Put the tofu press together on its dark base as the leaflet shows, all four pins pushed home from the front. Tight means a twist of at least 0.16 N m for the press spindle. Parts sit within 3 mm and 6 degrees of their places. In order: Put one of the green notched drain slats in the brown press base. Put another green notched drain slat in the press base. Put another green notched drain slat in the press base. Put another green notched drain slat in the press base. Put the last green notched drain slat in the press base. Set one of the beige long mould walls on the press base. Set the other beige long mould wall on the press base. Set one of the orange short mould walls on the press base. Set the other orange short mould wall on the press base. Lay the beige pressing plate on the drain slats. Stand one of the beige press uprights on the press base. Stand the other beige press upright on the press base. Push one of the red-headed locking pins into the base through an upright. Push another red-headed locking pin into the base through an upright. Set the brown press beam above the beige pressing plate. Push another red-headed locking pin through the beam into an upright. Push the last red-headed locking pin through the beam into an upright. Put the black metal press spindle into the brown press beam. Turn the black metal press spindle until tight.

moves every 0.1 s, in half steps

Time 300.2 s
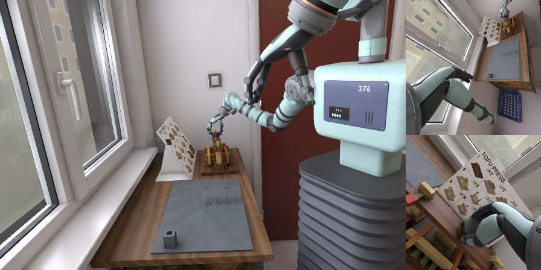C515 R513592588501600500400501505036t512515605i518563605m503563605e587573547 L532515355500600500571500430081t513510603i518411604m503410605e612494315

R500498500498604501500t502505499m500498499e512542460
R502498499500606500500i499497500m500498500
R502498499500606500500t502509499i500495500m500497500e466534458
R500498500500606500500t502514498i500491499m500495499
R500498500502606499500t502517497i500489498m500494499
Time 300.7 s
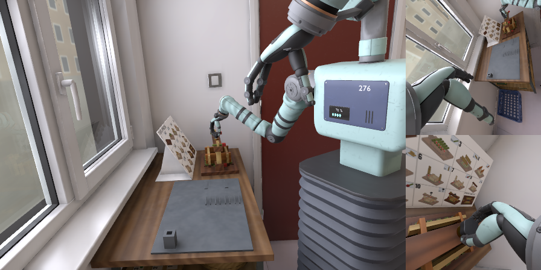C515 R512592588499600500452500588035t513515605i518563605m503563605e582583536 L532515355500600500571500430081t513510603i518411604m503410605e612493315

R500498500502606499500t502516497i499490498
R501498502500606497500t502513498i499492499m500496499
R503498500500606497500t502511498i499493499
R503498500499606498500t502509498i500494499m501497499e388464456
R503498500499606498500t501508499i500495499m501498499
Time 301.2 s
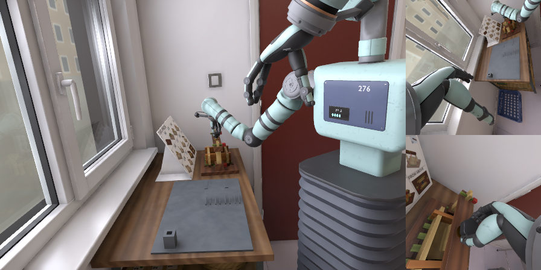C515 R513592589498600500550501586036t513515604i518563605m503563605e553581522 L531515355500600500571500430081t513510603i518411604m503410605e612493315

R503498500499604496500t501508499i500496499
R502498499499602496500t502511498i499495499
R503496500499596498500t502513498i499493499m500497500
R503496500499584498500t503515497i499492498m500496499e443392522
R500496497499548498500t503516497i499491498m500495499
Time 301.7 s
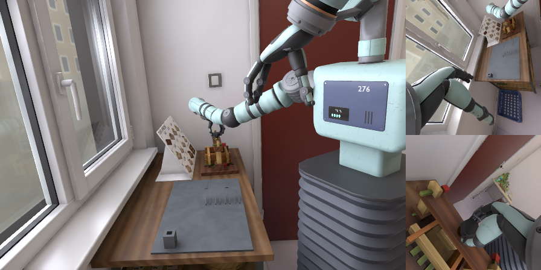C515 R513592589500600500599500517035t513515604i518563605m503563605e530556521 L531515355500600500571500430081t513510603i518411604m503410605e612493315

R499496496500514500500
Rt502515498
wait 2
Rt501513498i500492499m500496499
Rt501506499i500496500m500498500
Rt500500499i500499500m500499500
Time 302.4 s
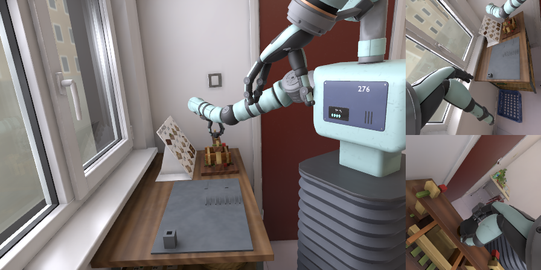C515 R512592588500600500599500514036t513515605i518564605m503564605e529554522 L532515355500600500571500430081t513510603i518411604m503410605e612494315

R503496500500498500500t500499500i500501500m500501500e496492498
Rt500499500i500501500m500502500e495492497
R504498499500476500500t500498500i500502500m500503500
R504498499500436500500t500498500i500503500m500503500
R502496499500408500500t500496500i500504500m500503500
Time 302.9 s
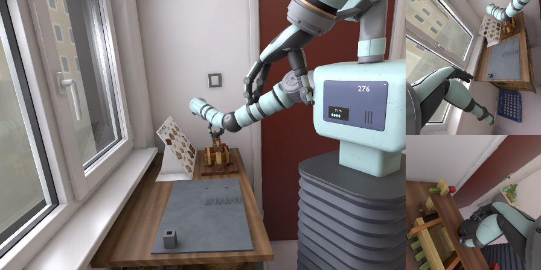C515 R513592589500600500589500546042t513512605i518567605m503567605e531561517 L531515355500600500571500430081t513510603i518411604m503410605e612493315

R500496497500398500500i500502500
R503496498500396500500e579588493
R503498498500398500500
R503498498500398500500i500501500e589558521
R503498500498396501500
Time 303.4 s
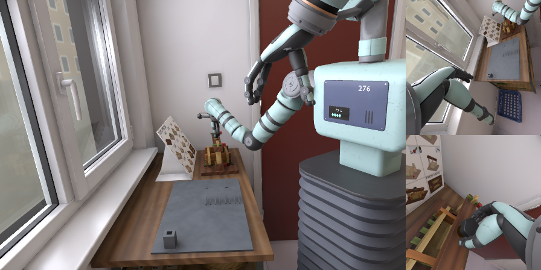C515 R512592588501600501510499600047t513509605i518568605m503568605e552583516 L532515355500600500571500430081t513510603i518411604m503410605e612493315

R503496500498396501500t499500500e585530540
R503496500498398501500e584516548
R504496502498398501500e584500561
R506496501498398501500
R506496501498398501500
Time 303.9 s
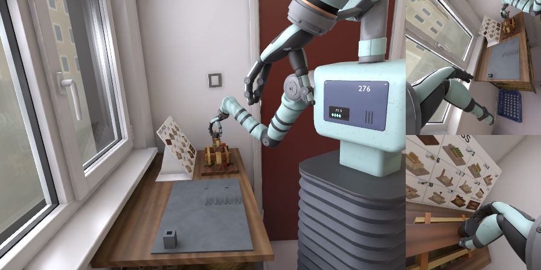C515 R512593587501600501422500562047t512509605i518569605m503568605e575587530 L532515355500600500571500430081t513510603i518411604m503410605e612493315

R504496502497398500500
R504496502496398501500e515458554
R504494502497398502500
R502492503500420503500
R504494502498464501500
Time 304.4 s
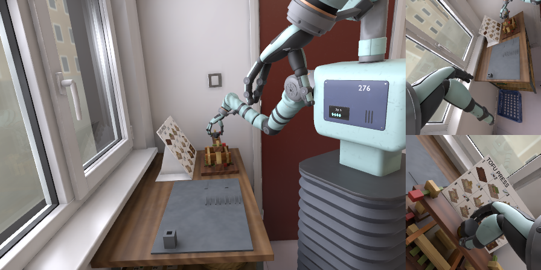C515 R513592588500600501402500482047t512509605i518569605m503568605e580576544 L531515355500600500571500430081t513510603i518411604m503410605e612493315

R503494500498492501500
hold
hold
R503496500500502500500t500505500i500495500m500495500
hold
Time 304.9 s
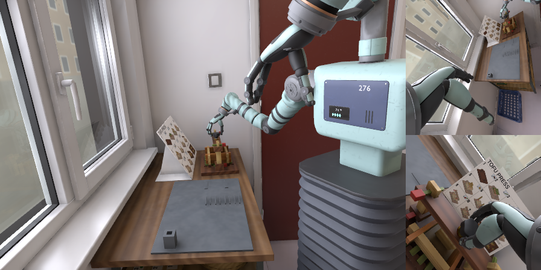C515 R513592588500600500402500482043t512511605i518567605m503566605e579575545 L532515355500600500571500430081t513510603i518411604m503410605e612493315

R503498500500502500500t500505500i500495500m500495500
Rt500501500i500499500m500499500
Rt501513498i499492499m500496499
R503496498500508500500t502526493i499484496m501492497e497508492
R502496499500548500500t503532489i499480494m501489496e504530473
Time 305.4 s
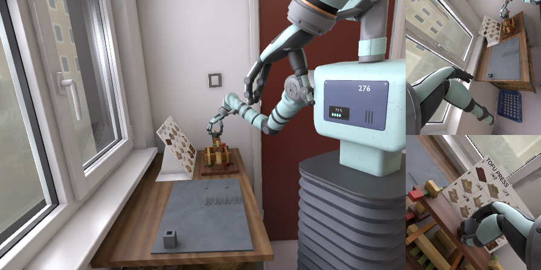C515 R513593588500600500400500490035t512516604i518563605m503563605e579576544 L532515355500600500571500430081t513510603i518411604m503410605e612493315

R502498499500588500500t503526492i499483495m501491497e508546455
R502498499500606500500t502523494i499484496m500490498
R502498499500612500500t502519496i500487498m500492499e476538445
R500498500500614500500t502515497i500490498m500494499
R500498500502612499500t502511498i500493499m500495499
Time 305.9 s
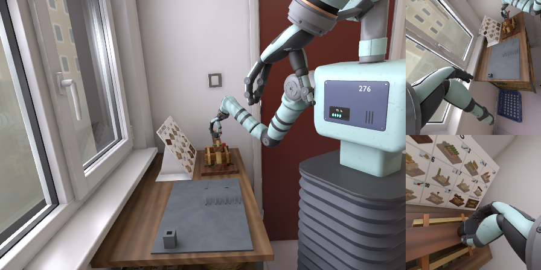C515 R512593588500600499441500580035t512515604i518563605m503563605e575586530 L532515355500600500571500430081t513510603i518411604m503410605e612494315

R500498500502612499500t502508499i499495499m500496499
R500498500500614500500t502506499i499496499m500497499
R502498499502614499500t501506500i499497500
R502498499500612497500t502508499i500496500e400456462
R502498499500612497500t502512498i500493499m500496499
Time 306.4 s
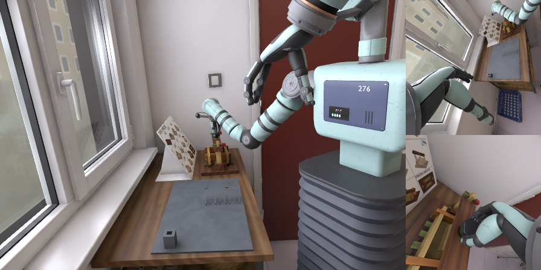C515 R512593588499600500544501590036t512515605i518563605m503563605e550582517 L532515355500600500571500430081t513510603i518411604m503410605e612493315

R502498499500612497500t502512498i499492499m500495499
R502498499499608498500
R502498499500602500500t501511498e434396527
R504498499499594498500t501510498
R504498499499580498500i500493499
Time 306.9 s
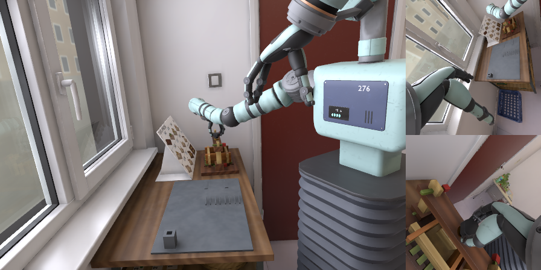C515 R513593589500600500599500514036t512515604i518563605m503562605e529555520 L532515355500600500571500430081t513510603i518411604m503410605e612493315

R500496497500546500500t501510499i500494499m501496500e488434533
hold
hold
Rt501509499
Rt501508499i499495499m500497499
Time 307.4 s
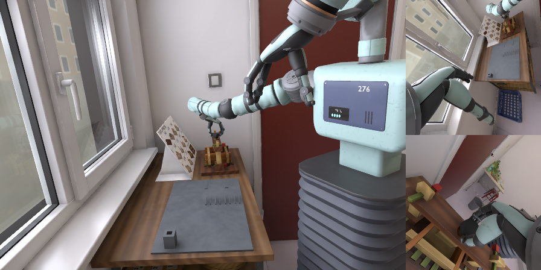C515 R512593588500600500600500502036t513514605i518563605m504563606e528547524 L531515355500600500571500430081t513510603i518411604m503410605e612494315

Rt501505499i500497499m500498499
Rt500501500i500499500m500499500
Rt500499500i500501500m500501500
Rt500499500i500501500m500502500
R502498499500484500500t500498500i500502500m500502500e495510484
R503498500500444500500t500498500i500503500m500503500
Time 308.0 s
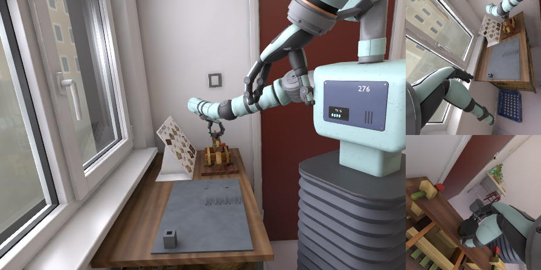C515 R513593589500600499599500513041t513512605i518565605m503565606e527548523 L532515355500600500571500430081t513510603i518411604m503410605e612493315

R504496499501408502500t500496500i500505500m500505500
R502496496501394502500t500497500m500504500
R500496497500390500500t500499500i499502500e565608466
R502496499500388500500
R504498499500390500500
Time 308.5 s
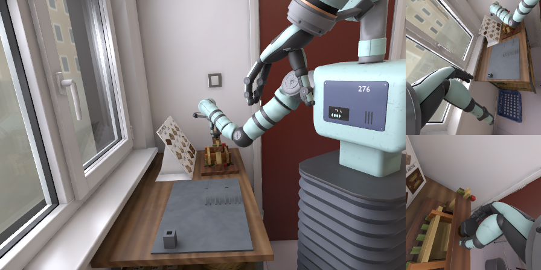C515 R512593588500600500540500592047t513510605i518569605m503569606e540576510 L532515355500600500571500430081t513510603i518411604m503410605e612493315

R503498500500390500500e585560517
R503496500500390500500
R504496499498390501500e575530540
R506498501498390501500e576518554
R504496502498390501500
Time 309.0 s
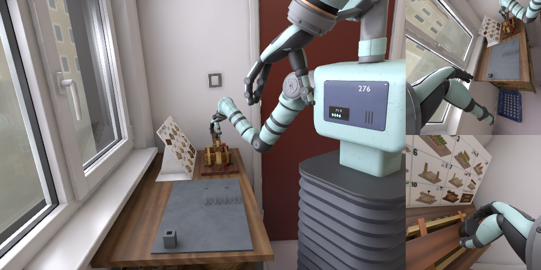C515 R512593588501600501439500580047t513510605i517569605m503569606e562588519 L532515355500600500571500430081t513510603i518411604m503410605e612493315

R504496502498390501500
R505496503497392502500
R505494503496392501500
R504494502498390501500
R504494502498390501500e495440568
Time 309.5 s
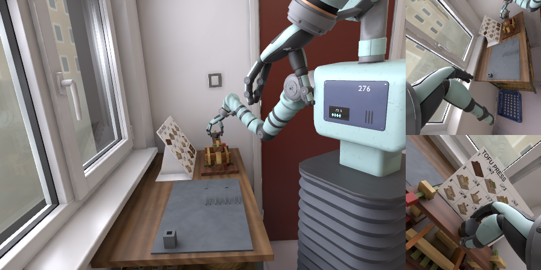C515 R513593588501600501401501486047t513510605i517569605m503569606e572580537 L532515355500600500571500430081t513510603i518411604m503410605e612493315

R504494502498390501500
R503494500498390501500
R502492499498390501500e477392564
R504492502498406501500e473388552
R507494502500450500500e479434525
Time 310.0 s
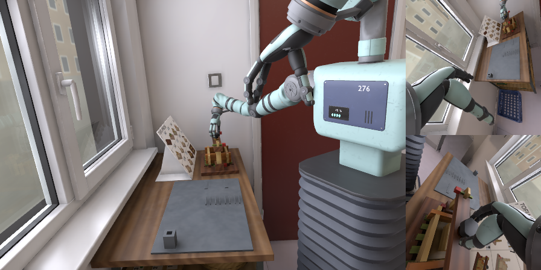C515 R513593588500600500455500411047t513510605i517569605m503569606e565555553 L531515355500600500571500430081t513510603i518411604m503410605e612493315

hold
hold
hold
Rt500504500i500496500m500496500
Rt500505500i500495500m500495500
Rt500505500i500495500m500495500
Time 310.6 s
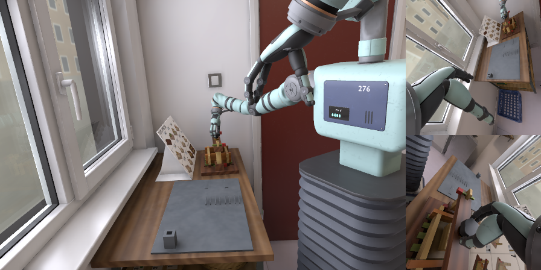C515 R513593588500600500456500410041t513512605i517566605m503566606e565553554 L532515355500600500571500430081t513510603i518411604m503410605e612494315

Ri500498500m500499500
R504496499500502500500t501514497i500491498m500496498
R504496499500508500500t502527492i500483496m500492497
R502496499500530500500t503531490i500480495m500490497
R502496499500558500500t503526492i499483496m500491498
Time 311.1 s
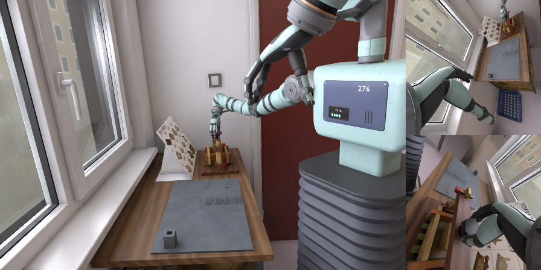C515 R513593588501600500447501415034t512517604i518563605m503564605e568555554 L531515355500600500571500430081t513510603i518411604m503410605e612494315

R503496498501578502500t503524493m500490498
R505496496501588502500t503519495i499486497m501492498e559574471
R503498498498596501500t502515497i499489498m501494499
R500498497498602501500t502511498i500492499m501496499e542564459
R500498497501604502500t502508499i499494500m500497500
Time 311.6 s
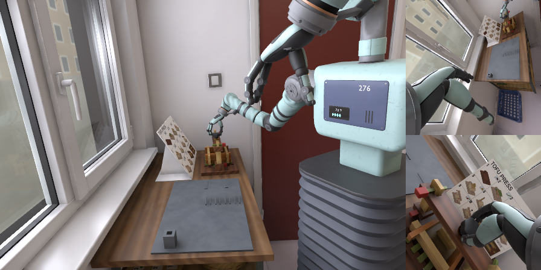C515 R513593588501600500401501486035t512516604i518563605m504564605e583574546 L532515355500600500571500430081t513510603i518411604m503410605e612493315

R500498497501604502500t502506500i500496500e514550453
R502498499500604500500t502506499
R500498500500604500500e473536453
R500498500500606500500i499496499m500498499
R499498498500606500500t501508499i499495499m500497499
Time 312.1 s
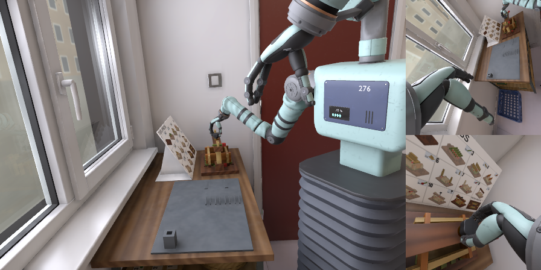C515 R512593588499600500436500577037t513515604i518564606m503563605e580585533 L532515355500600500571500430081t513510603i518411604m503410605e612494315

R499498498500606497500t501511498i499493499
R502498499500606497500t501515497i500491498m500496499
R502498499500606497500i500490498m500495499
R502498499500606497500t502515497
R502498499500606497500i499491498e398446471
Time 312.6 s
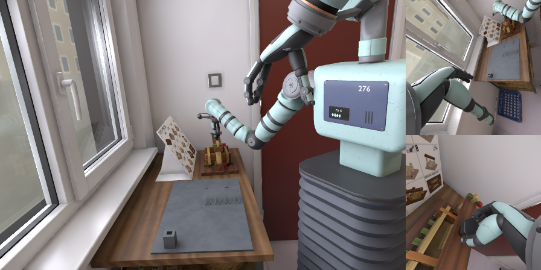C515 R512594588498600500533500595035t512515604i518563605m503563605e553583519 L532515355500600500571500430081t513510603i518411604m503410605e612493315

R502498499498604497500
R502498499498602497500
R502496499500598497500t502514498i499492499
R503496500500590497500
R502498499499578498500e460396540
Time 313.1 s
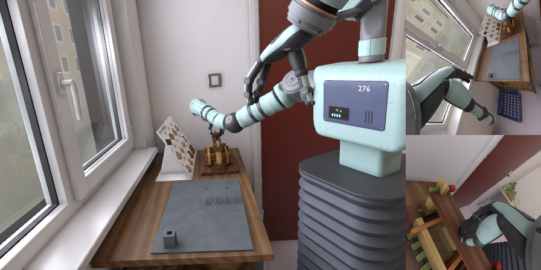C515 R513594589500600501596500527036t513515604i517563605m503563605e531559520 L531515355500600500571500430081t513510603i518411604m503410605e612493315

R500496497498546501500
Rt502512498m501496499
Ri500492499
Rt501511498i500493499
Rt500508499i500495499m500497499
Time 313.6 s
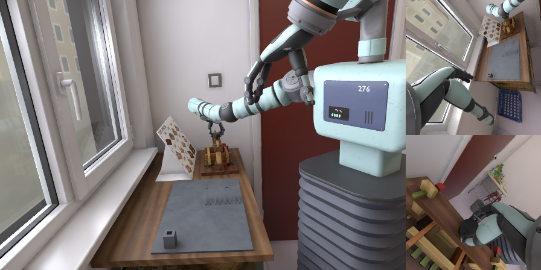C515 R513594588500600500600500507036t514515605i518564605m504563605e528551523 L532515355500600500571500430081t513510603i518411604m503410605e612493315

Rt500503500i499498500m500499500
Rt500499500i499500500m500501500
R502498499500498500500t500499500i500501500m500501500e496492498
R502498499500492500500t500498500i500502500m500502500e494500489
R504498499500458500500t500498500i500502500m500503500e503546465
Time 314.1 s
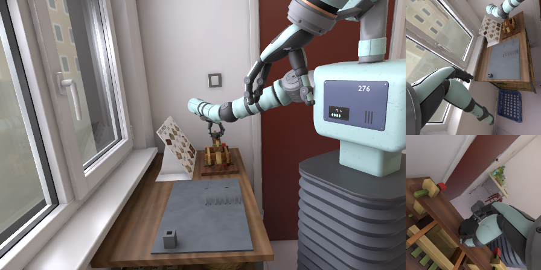C515 R513594589500600500599500515040t513513605i518566605m503565605e528550522 L532515355500600500571500430081t513510603i518411604m503410605e612493315

R504496499500420500500t500496500i500504500m500504500
R502494499500404500500i500503500
R503496498500400500500e563602473
R503498498500398500500t499499500
R502498499500398500500
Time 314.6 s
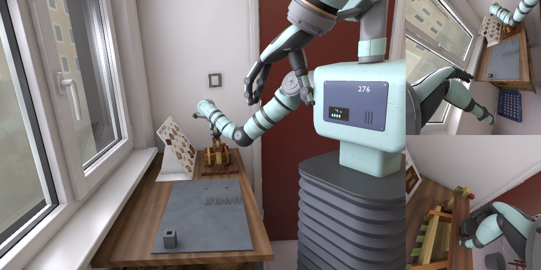C515 R512594588500600500547500588047t513510605i518569605m503569605e541576512 L532515355500600500571500430081t513510603i518411604m503410605e612493315

R503496500500400500500e582558516
R503498500500400500500
R503498500498400501500
R504496499498400501500e575520543
R506496501498398501500e582508558
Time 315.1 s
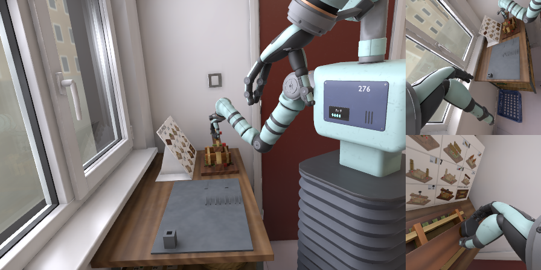C515 R512594588501600501453500588047t513509605i518569605m503569605e563588519 L532515355500600500571500430081t513510603i518411604m503410605e612493315

R506496501498398501500
R504496502498400501500
R504496502498400501500
R504494502496400501500
R505494503496408501500e505458555
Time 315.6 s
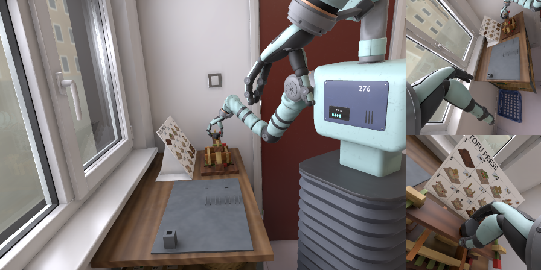C515 R513594587501600501401501512047t512509605i518569605m503569605e577583535 L532515355500600500571500430081t513510603i518411604m503410605e612493315

R505494503498444501500
R502494503500480503500
hold
R503494498
hold
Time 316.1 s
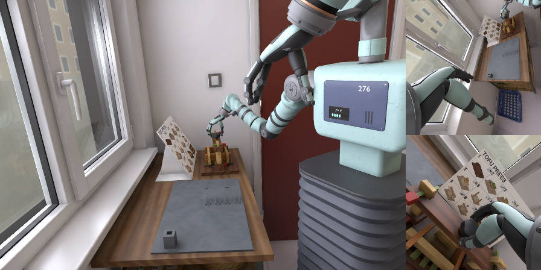C515 R513594588500600500400500495047t512509605i518569605m503569605e576579539 L532515355500600500571500430081t513510603i518411604m503410605e612494315

Rt500503500i500497500m500497500
R503498500500502500500t500505500i500495500m500495500
Ri500495500m500495500
R502496499500502500500t500505500i500495500m500495500
Rt500504500i500495500m500495500
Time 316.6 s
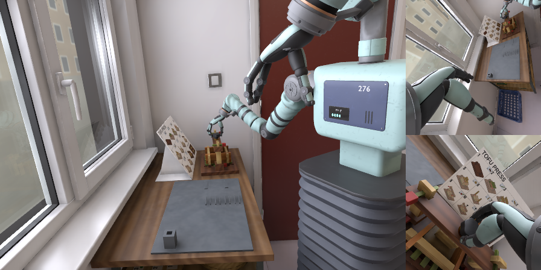C515 R513594588500600500400500496038t512513605i518564606m503564605e576579539 L532515355500600500571500430081t513510603i518411604m503410605e612493315

Rt501512498i500492499m500496499
R503496500500508500500t502526493i500484496m500493497
R503496500500544500500t504537487i499478493m500489496
R502496499500580500500t504534488e498534456
R502498499500596500500t504534488i499477493m501487497
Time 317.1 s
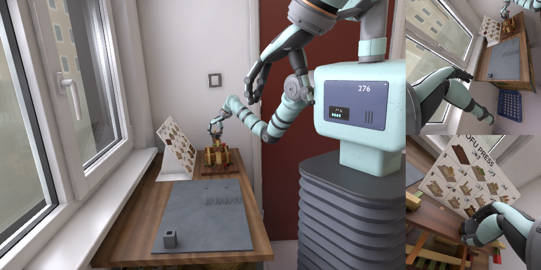C515 R513594588500600500407500537034t512516604i518562605m503563605e576583534 L532515355500600500571500430081t513510603i518411604m503410605e612493315

R502498499500602500500t504532489i499478494m501488497e468530444
R502498499500602500500t503528491i499481495m501489497
R499498498500602500500t503524494i499484496m500491498
R500498500502604499500t502520495i499486497m501492498
R502498499502604499500t502517496i499488497m501493498
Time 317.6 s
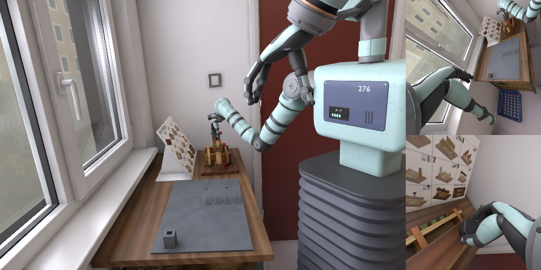C515 R512594588499600500480500598035t512515605i518562606m503563605e563588520 L532515355500600500571500430081t513510603i518411604m503410605e612493315

R502498499502602499500t502515497i499490498m501494499
R502498499499600498500t502514497e416458472
R502498499499594498500t502518496i500488497m500493498
R502498499500582497500t502522495i500485497m500491498
R502498499500566497500t503525493i499483496m500490497
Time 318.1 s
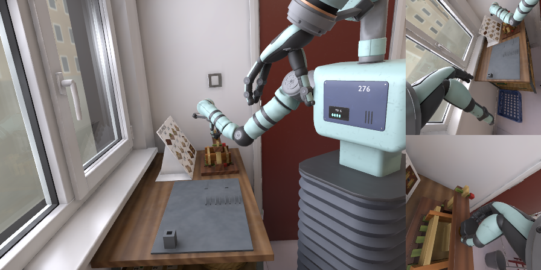C515 R512594588500600500562500579035t512515604i519562605m503563605e541576512 L531515355500600500571500430081t513510603i518411604m503410605e612493315

R502498499500554500500t503526493
R502498499500548500500
R502498496500546500500t505525493
R502498496500546500500t507524494i499485496
R502496496499544498500t508523494i499486496m500490497
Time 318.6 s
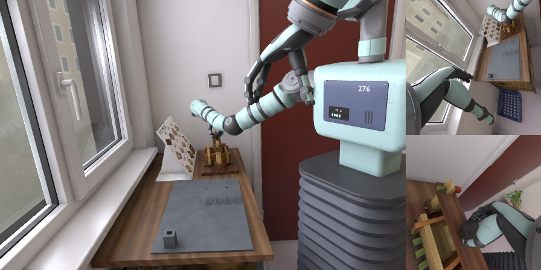C515 R512594588500600501590500543034t509515604i519561605m503563605e531563514 L532515355500600500571500430081t513510603i518411604m503410605e612493315

R502496496497528500500t508522495i498487497
R500498497498510501500t509521495m500491498
hold
Rt510520496i498488497
Rt508515497i499491498m500493498
R503498498498496501500t502505500i499497500m500498500
